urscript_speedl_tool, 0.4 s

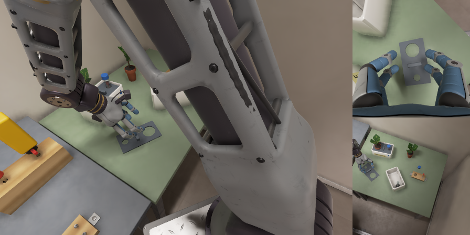R -151 454 379, 44 85 29, 38 11 -92, 60, tips 18 -38 147, 18 38 147, -18 38 147, -18 -38 146. Base. Camera 539, 0 75 66, 100 0 0

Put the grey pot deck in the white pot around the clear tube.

speedl(in_tool([-0.024, 0.009, -0.001, -0.02, 0.12, -0.40]), a=5)
rq_move(133)
set_thumb([0.000, 0.000, 0.000])
set_index([0.000, 0.000, 0.000])
set_middle([0.000, 0.000, 0.000])
set_ring([0.000, 0.000, 0.000])
set_base([0.000, 0.000, 0.000])
